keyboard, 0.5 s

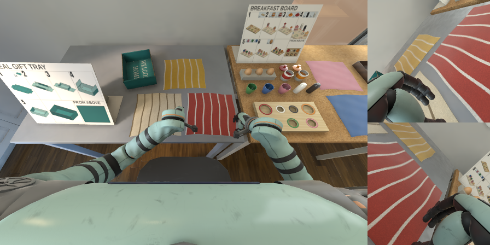R 253 540 244, -1 100 1, 3 -1 100, 34, tips 13 16 104, 18 63 106, 4 63 105. L -16 539 275, 0 100 1, -8 1 -100, 33, tips 13 -17 104, 18 -62 105, 4 -63 105. Base. Head 0 60. Camera 1404, 0 90 43, 100 0 0

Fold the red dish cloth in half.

R> f34 s6 L> d36 f35 s26 q2
